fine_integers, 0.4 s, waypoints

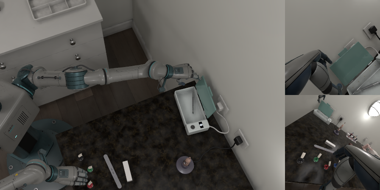R 458 -90 134, 0 0 -100, 88 47 0, 93, tips 15 -10 122, 21 103 119, 4 105 123, -13 105 119, -28 102 98. L 757 536 164, 43 24 -87, -75 -44 -49, 43, tips 15 -5 121, 15 -90 121, 7 -36 86, -8 -31 78, -18 -32 70. Camera 817 -178 1571, -16 36 -92, 90 43 1
45769,-8992,13433,-16140,-26946,-8,9310,1484,-977,12203,2127,10341,11905,394,10508,12290,-1255,10539,11946,-2836,10150,9842,75676,53606,16446,-23221,13359,-3651,4307,1487,-516,12062,1486,-9017,12104,664,-3630,8639,-840,-3106,7833,-1835,-3244,7030

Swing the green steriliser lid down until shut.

45774,-8984,13434,-16142,-26948,-7,9310,1481,-970,12204,2128,10337,11907,393,10506,12291,-1256,10535,11947,-2837,10149,9843,75989,54127,16588,-23213,13315,-3636,4319,1491,-489,12058,1457,-9027,12062,661,-3606,8568,-836,-3088,7730,-1815,-3252,7064
